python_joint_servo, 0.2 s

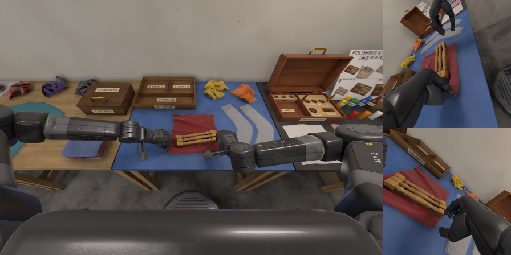R joints 65 47 -106 137 6 -86 98, 350 -130 83, 18 0 -98, 98 6 18, 32, tips 15 23 125, 20 70 126, 4 70 125, -12 70 122, -28 72 109. L joints 85 51 -123 118 54 -24 21, 353 126 38, 0 0 -100, -44 90 0, 0, tips 13 -46 123, 23 -48 125, 4 -51 125, -12 -47 122, -27 -48 110. Torso joints 361. Base. Head 0 54. Camera 66 1 623, 58 0 -82, 0 -100 0
right.servo_j([1.142, 0.817, -1.845, 2.386, 0.102, -1.493, 1.704])
right.gripper.move(0.032)
right.move_thumb(0.015, 0.023, 0.125)
right.move_index(0.020, 0.070, 0.126)
right.move_middle(0.004, 0.070, 0.125)
right.move_ring(-0.012, 0.070, 0.122)
right.move_little(-0.028, 0.072, 0.109)
left.servo_j([1.487, 0.893, -2.142, 2.051, 0.935, -0.417, 0.368])
left.gripper.move(0.000)
left.move_thumb(0.013, -0.046, 0.123)
left.move_index(0.023, -0.048, 0.125)
left.move_middle(0.004, -0.051, 0.125)
left.move_ring(-0.012, -0.047, 0.122)
left.move_little(-0.027, -0.048, 0.110)
torso.move(0.361)
base.move(0.000, 0.000, 0.000)
head.move(0.000, 0.951)

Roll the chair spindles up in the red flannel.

right.move_ring(-0.013, 0.071, 0.122)
left.servo_j([1.487, 0.901, -2.129, 2.065, 0.926, -0.434, 0.387])
left.move_thumb(0.017, -0.064, 0.115)
left.move_index(0.020, -0.037, 0.120)
left.move_middle(0.004, -0.045, 0.123)
